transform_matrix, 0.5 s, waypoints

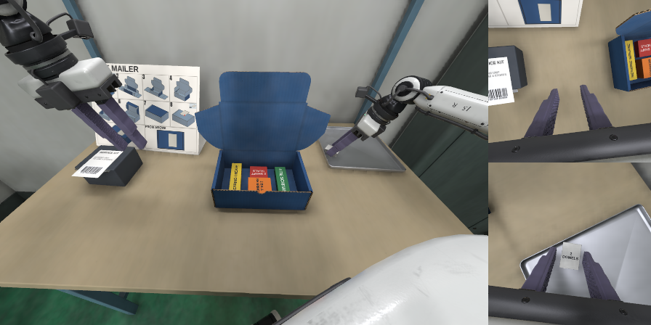R 465 -553 26, 38 18 -91, 42 -91 -1, 49. L 551 60 183, 8 -23 -97, -47 -86 17, 40. Base. Head -25 42. Camera 145 -36 417, 67 -32 -67, -43 -90 0
right matrix: 0.823 0.423 0.380 0.465 0.381 -0.906 0.182 -0.553 0.421 -0.005 -0.907 0.026; gripper: 0.049
left matrix: 0.877 -0.475 0.076 0.551 -0.448 -0.864 -0.231 0.060 0.175 0.168 -0.970 0.183; gripper: 0.040
base: 0.000 0.000 0.000
head: -0.442 0.735

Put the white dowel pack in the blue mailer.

right matrix: 0.822 0.424 0.380 0.465 0.383 -0.906 0.182 -0.553 0.422 -0.004 -0.907 0.053; gripper: 0.000
left matrix: 0.927 -0.370 0.058 0.551 -0.346 -0.906 -0.245 0.062 0.144 0.207 -0.968 0.183
head: -0.440 0.735
